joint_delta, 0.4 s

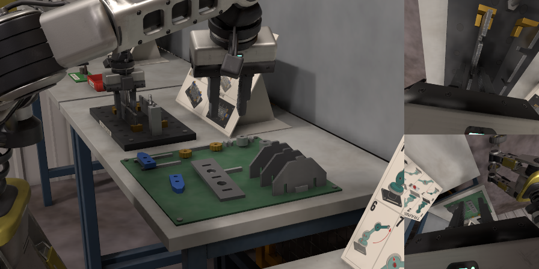R joints 138 65 -121 98 -48 90 -63, 399 -278 1128, -4 40 -92, -100 -8 1, 30. L joints 64 110 -92 90 -80 64 -95, 210 626 865, 0 0 -100, 95 30 0, 30. Torso joints 408. Base. Camera 294 -1198 1395, 7 95 -32, 100 -8 -4

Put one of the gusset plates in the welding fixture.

L500531583527499582515500 B500500500
